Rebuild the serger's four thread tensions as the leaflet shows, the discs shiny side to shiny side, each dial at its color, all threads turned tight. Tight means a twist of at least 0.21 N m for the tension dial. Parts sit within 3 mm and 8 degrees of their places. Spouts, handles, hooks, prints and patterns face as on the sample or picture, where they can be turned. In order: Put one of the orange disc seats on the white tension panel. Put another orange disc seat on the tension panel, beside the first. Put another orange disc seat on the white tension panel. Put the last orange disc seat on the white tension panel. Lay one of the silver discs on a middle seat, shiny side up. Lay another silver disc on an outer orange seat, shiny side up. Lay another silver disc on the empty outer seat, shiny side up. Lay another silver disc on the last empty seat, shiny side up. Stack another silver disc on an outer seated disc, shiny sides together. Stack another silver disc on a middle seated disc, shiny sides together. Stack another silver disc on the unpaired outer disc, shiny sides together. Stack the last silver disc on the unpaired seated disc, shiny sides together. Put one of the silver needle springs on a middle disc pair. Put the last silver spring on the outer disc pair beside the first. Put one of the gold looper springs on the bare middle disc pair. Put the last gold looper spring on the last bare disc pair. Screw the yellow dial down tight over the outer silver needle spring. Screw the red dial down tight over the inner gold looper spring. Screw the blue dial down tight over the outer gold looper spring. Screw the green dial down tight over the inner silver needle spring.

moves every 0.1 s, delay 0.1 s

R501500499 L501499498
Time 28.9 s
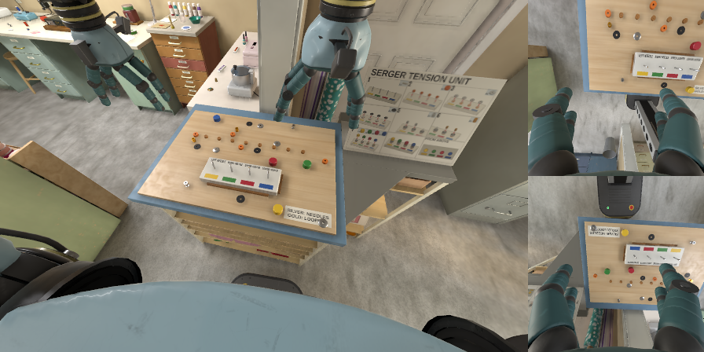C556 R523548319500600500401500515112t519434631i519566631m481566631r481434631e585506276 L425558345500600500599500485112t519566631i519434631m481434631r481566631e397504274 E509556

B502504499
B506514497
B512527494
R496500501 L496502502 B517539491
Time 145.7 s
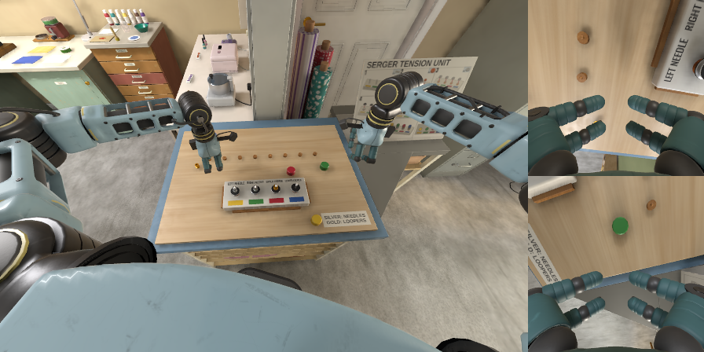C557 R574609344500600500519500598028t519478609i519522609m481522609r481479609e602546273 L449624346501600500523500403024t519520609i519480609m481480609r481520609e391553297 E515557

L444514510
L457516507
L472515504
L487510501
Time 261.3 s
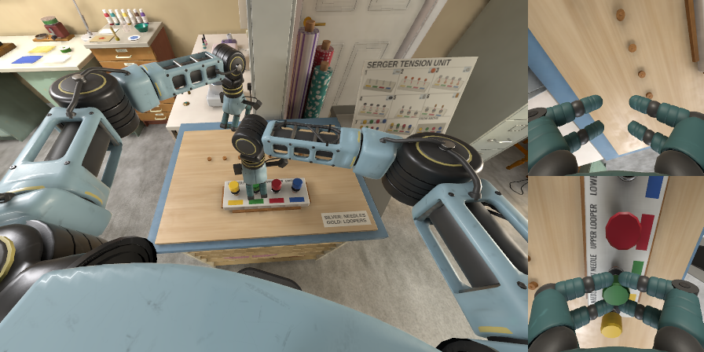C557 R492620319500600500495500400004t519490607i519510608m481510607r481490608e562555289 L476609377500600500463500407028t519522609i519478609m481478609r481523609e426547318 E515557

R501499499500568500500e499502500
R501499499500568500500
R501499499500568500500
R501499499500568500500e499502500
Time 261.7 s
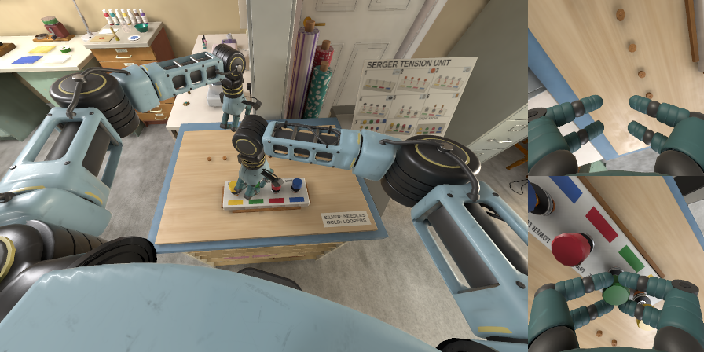C557 R492620319500600500423500436004t519490607i519510608m481510607r481489608e563556289 L476609377500600500463500407028t519522609i519478609m481478609r481523609e426547318 E515557

R501499499500569500500
R501499499500569500500
R501499499500568500500
R501499499500568500500e498503500
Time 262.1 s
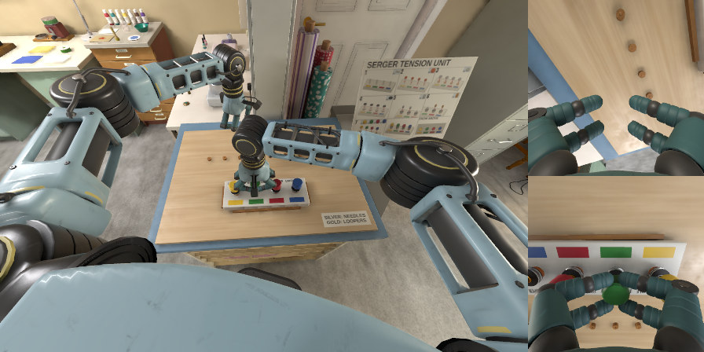C557 R492620319500600500403500525004t519490607i519510608m481510607r481489608e563558289 L476609377500600500463500407028t519522609i519478609m481478609r481523609e426547318 E515557

R501499499500568500500
R501499499500568500500
R501499499500568501500e499504500
R501499499500568501500
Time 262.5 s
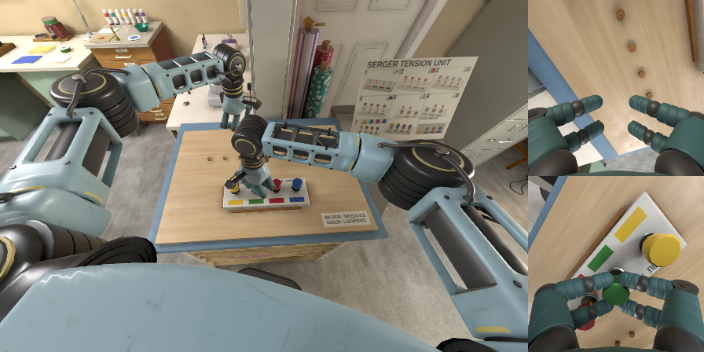C557 R492620319500600500453500588004t519490607i519510608m481510607r481489608e562559289 L476609377500600500463500407028t519522609i519478609m481478609r481523609e426547318 E515557

R501499499500568501500
R501499499500568500500e499505499
R501499499500568500500
R501499499500568500500
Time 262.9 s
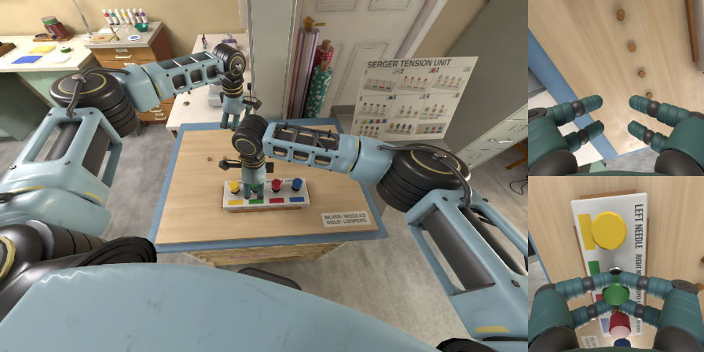C557 R492620319500600500523500597004t519490607i519510608m481510607r481489608e562560288 L476609377500600500463500407028t519522609i519478609m481478609r481523609e426547318 E515557

R500499499500568501500e500505499
R500499499501568501500
R500499499501568500500
R500500499500565500500t500505497i500490492m500491493r500510492e499505499
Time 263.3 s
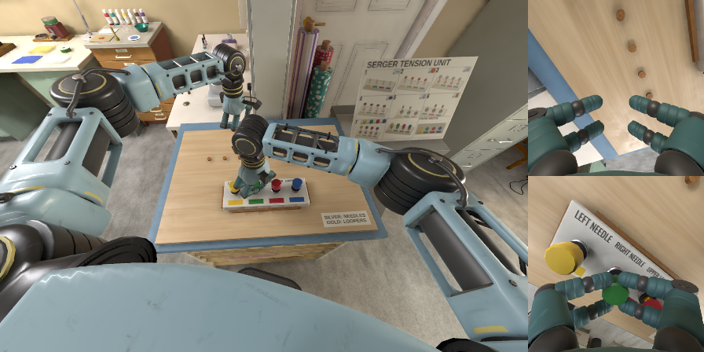C557 R492620320500600500592500539004t519490607i519510608m481510608r481489608e562563288 L476609377500600500463500407028t519522609i519478609m481478609r481523609e426547319 E515557

R500500499500547500500t500502499i500496498m500497498r500504498
R500499499500525500500t500499500i500501500m500501500r500499500
Rt500497500i500503500m500503500r500497500
Rt500495500i500505500m500504500r500495500
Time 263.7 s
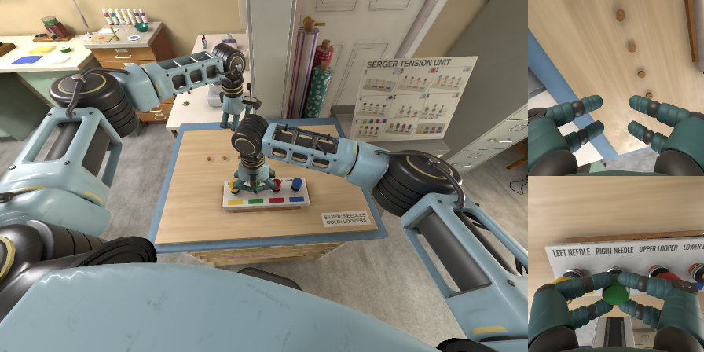C557 R492620320500600500600500498007t519488608i519512609m481512608r481488608e562563288 L476609377500600500463500407028t519522609i519478609m481478609r481523609e426547319 E515557

R501500499t500494501i500506500m500506500r500494500
Rt500494501i500506500m500506501r500494501
Rt500498501m500506501r500497501
Ri500501501m500502501
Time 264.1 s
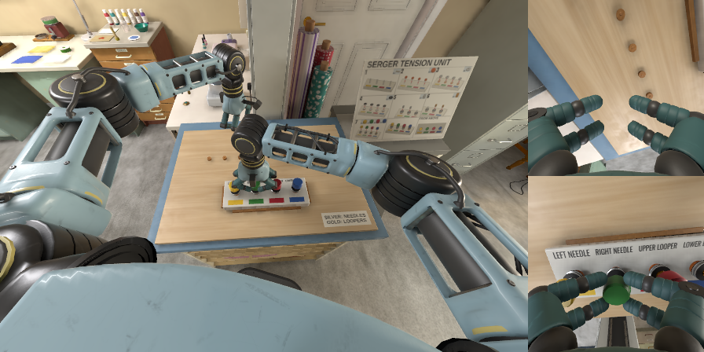C557 R492620320500600500600500498021t519482608i519518609m481519609r481482609e562563288 L476609376500600500463500407028t519522609i519478609m481478609r481523609e426547318 E515557

Rm500500501
R500499498500488500500m500499500
R500499498500466500500m500499500
R501499499500446500500
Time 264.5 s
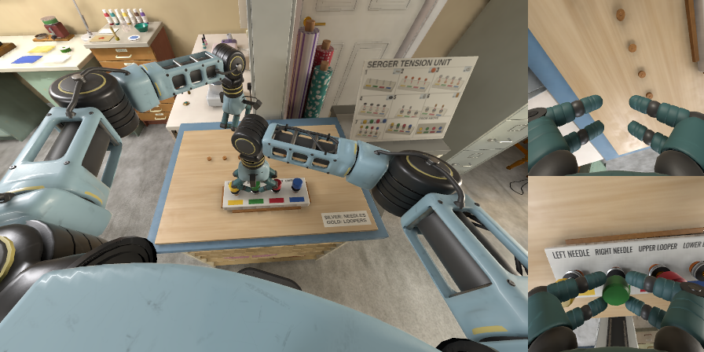C557 R492620319500600500599500513020t519482609i519518609m481519609r481482609e562563288 L476609376500600500463500407028t519522609i519478609m481478609r481523609e426547318 E515557

R501499499500435501500e502493501
R501499499500433501500
R501499498500432500500
R501499499500432500500
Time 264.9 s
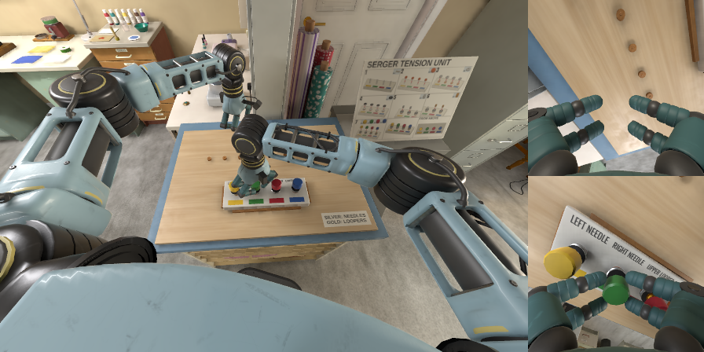C557 R492620319500600500568500573020t519482609i519518609m481518609r481482609e562561288 L476609376500600500463500407028t519522609i519478609m481478609r481523609e426547318 E515557

R500499499500432500500e499494501
R500500499500432500500
R501500499500432500500
R501499499500432500500
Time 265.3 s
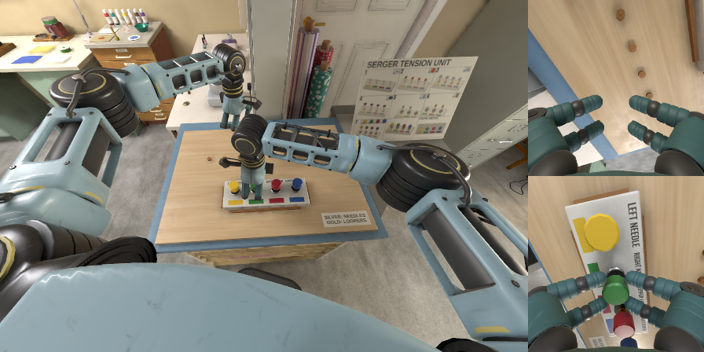C557 R492620319500600500481500598020t519482609i519518609m481518609r481482609e562559288 L476609376500600500463500407028t519522609i519478609m481478609r481523609e426547318 E515557

R501499499500432500500e499495501
R501499498500432500500
R501499498500432500500
R501499499500432500500e499494501
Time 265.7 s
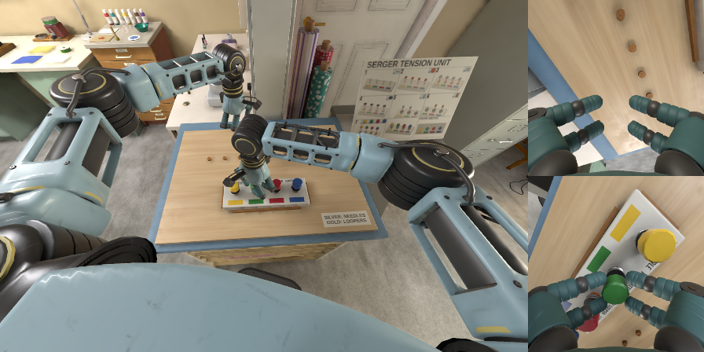C557 R492620319500600500420500561020t519482609i519518609m481518609r481482609e562558289 L476609376500600500463500407028t519522609i519478609m481478609r481523609e426547318 E515557

R501499499500432500500
R500499499500432500500
R500499498500432500500
R501499499500432500500
